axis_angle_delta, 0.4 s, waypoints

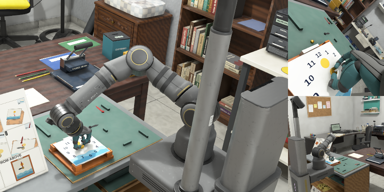R 391 219 45, 1 0 -100, 11 -99 1, 7, tips 12 25 91, 16 51 92, 5 37 53. Base. Camera -593 960 974, 60 -63 -49, -68 -73 10

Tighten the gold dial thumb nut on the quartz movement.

position: 0.0 0.0 0.0; rotation: -0.07 -0.10 -0.99 0.2; gripper: 1.3; thumb: 0.1 -0.5 0.0; index: -0.1 0.6 0.0; middle: 0.0 0.0 0.2
